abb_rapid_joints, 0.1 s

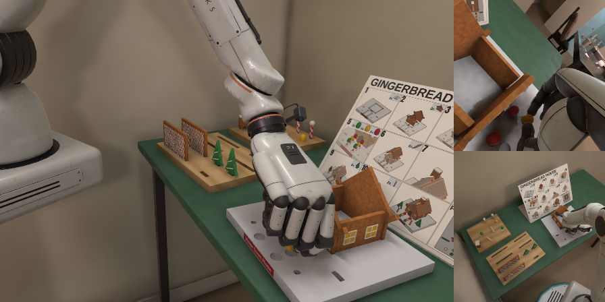R joints 51 28 121 -82 43 106, 282 -473 815, -12 3 -99, -33 -94 1, 4, tips 24 46 154, 25 83 157, 9 62 99, -14 58 88, -30 57 80. Torso joints 523. Base. Camera -171 -673 1181, 74 55 -37, 61 -80 3
MoveAbsJ [51.5,27.9,121.2,-81.8,43.1,105.6], vmax, fine, tool0;
g_MoveTo 4.5;
Set_thumb [24.0,46.4,154.5];
Set_index [25.5,82.7,156.6];
Set_middle [9.1,61.6,98.9];
Set_ring [-13.6,58.4,87.9];
Set_little [-30.2,56.8,79.7];
Set_torso [523.4];
Set_base [0.0,0.0,0.0];

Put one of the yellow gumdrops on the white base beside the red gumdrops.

MoveAbsJ [51.3,28.4,121.2,-83.1,43.2,107.0], vmax, fine, tool0;
g_MoveTo 1.0;
Set_thumb [24.1,48.8,153.7];
Set_index [25.5,80.4,155.7];
Set_middle [8.9,61.6,98.8];
Set_ring [-13.7,58.5,87.7];
Set_little [-29.8,56.8,79.7];
Set_base [-0.3,0.0,0.0];
